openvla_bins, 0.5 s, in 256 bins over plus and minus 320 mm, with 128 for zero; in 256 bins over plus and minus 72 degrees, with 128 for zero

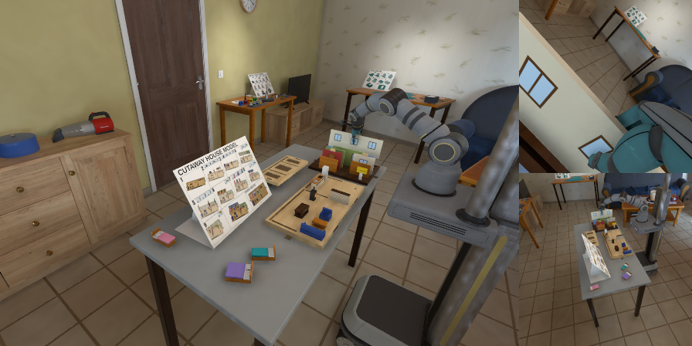R 553 -182 1518, -3 89 46, 58 -36 73, 3, tips 12 32 104, 20 48 106, 5 48 106. Base. Camera 637, 2 -89 -46

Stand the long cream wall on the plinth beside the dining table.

128 126 127 128 128 128 0 128 128 128 128 128 128 128 128 128 128 128 128
